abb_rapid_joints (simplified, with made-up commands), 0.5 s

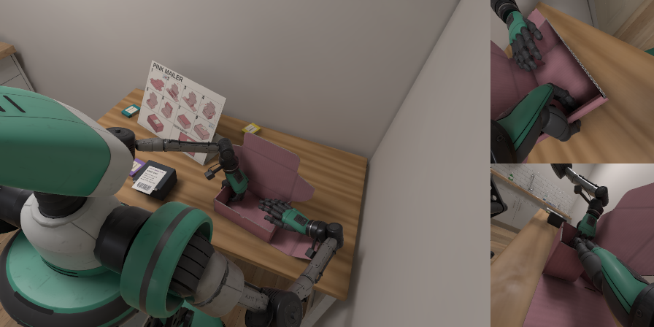R joints 8 41 1 67 107 -89 -91, 392 -334 11, 1 49 -87, 32 82 47, 28, tips 50 106 74, 27 143 97, 5 153 102, -18 145 97, -40 121 86. L joints 70 -8 -90 50 83 -67 -46, 450 -127 25, 7 35 -93, 18 92 36, 19, tips 16 -28 122, 23 -62 124, 6 -62 123, -10 -41 60, -21 -40 55. Torso joints 357. Base. Camera -160 -376 937, 64 20 -74, 37 -93 6
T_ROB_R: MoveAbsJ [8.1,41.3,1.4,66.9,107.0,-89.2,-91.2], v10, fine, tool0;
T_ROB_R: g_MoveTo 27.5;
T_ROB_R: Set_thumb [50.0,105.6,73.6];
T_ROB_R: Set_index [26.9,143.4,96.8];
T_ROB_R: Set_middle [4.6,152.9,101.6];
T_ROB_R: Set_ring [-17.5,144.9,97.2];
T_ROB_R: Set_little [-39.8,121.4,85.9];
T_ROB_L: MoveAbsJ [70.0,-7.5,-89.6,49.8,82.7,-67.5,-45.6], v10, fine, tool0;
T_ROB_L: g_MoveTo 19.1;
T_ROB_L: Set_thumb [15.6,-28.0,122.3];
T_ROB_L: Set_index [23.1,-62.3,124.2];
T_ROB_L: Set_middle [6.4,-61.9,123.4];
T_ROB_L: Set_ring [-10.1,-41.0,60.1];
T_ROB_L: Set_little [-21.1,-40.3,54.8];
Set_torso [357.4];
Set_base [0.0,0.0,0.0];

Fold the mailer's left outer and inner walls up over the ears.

T_ROB_R: MoveAbsJ [9.8,40.9,-0.4,64.0,105.9,-89.9,-91.1], v30, fine, tool0;
T_ROB_R: g_MoveTo 27.6;
T_ROB_R: Set_thumb [48.5,105.0,75.7];
T_ROB_R: Set_middle [4.7,153.4,101.5];
T_ROB_R: Set_ring [-17.4,145.4,97.2];
T_ROB_R: Set_little [-39.0,118.1,90.4];
T_ROB_L: MoveAbsJ [69.6,-9.0,-90.0,47.2,82.8,-67.7,-46.6], v30, fine, tool0;
T_ROB_L: g_MoveTo 0.0;
T_ROB_L: Set_thumb [17.5,-52.4,114.5];
T_ROB_L: Set_index [22.1,-53.8,120.3];
T_ROB_L: Set_middle [5.7,-53.3,119.2];
T_ROB_L: Set_ring [-10.0,-42.8,55.8];
T_ROB_L: Set_little [-21.5,-41.6,51.4];
Set_torso [356.5];
Set_base [0.0,-0.2,0.0];
